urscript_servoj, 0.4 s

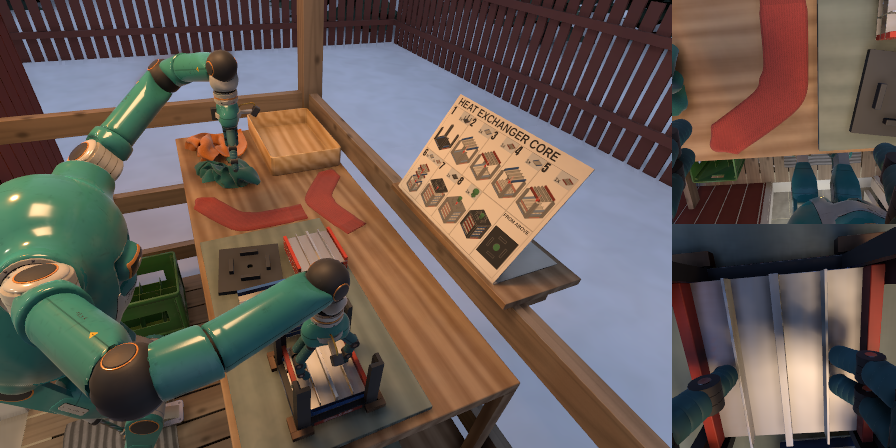R joints 117 84 -83 84 -76 91 21, 558 -383 77, 0 0 -100, -100 -7 0, 66, tips 0 -43 145, 12 40 147, -12 41 147. L joints 145 78 -83 103 -57 105 -30, 439 207 244, 0 0 -100, 0 -100 0, 126, tips 0 75 145, 12 -74 147, -12 -74 147. Torso joints 380. Camera 436 -808 770, 23 75 -61, 96 -26 4
servoj([2.0370, 1.4700, -1.4537, 1.4624, -1.3319, 1.5880, 0.3695]) # right
rq_move(122) # right
set_thumb([0.000, -0.043, 0.145]) # right
set_index([0.012, 0.040, 0.147]) # right
set_middle([-0.012, 0.041, 0.147]) # right
servoj([2.5357, 1.3583, -1.4416, 1.8014, -1.0028, 1.8280, -0.5166]) # left
rq_move(0) # left
set_thumb([0.000, 0.075, 0.145]) # left
set_index([0.012, -0.074, 0.147]) # left
set_middle([-0.012, -0.074, 0.147]) # left
set_torso([0.380])

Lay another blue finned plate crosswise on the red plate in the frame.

servoj([2.2220, 1.4412, -1.4408, 1.3534, -1.2992, 1.7878, 0.6298]) # right
rq_move(91) # right
set_thumb([0.000, -0.050, 0.145]) # right
set_index([0.012, 0.049, 0.147]) # right
set_middle([-0.012, 0.049, 0.147]) # right
servoj([2.5397, 1.3586, -1.4399, 1.7993, -1.0015, 1.8315, -0.5163]) # left
set_torso([0.379])
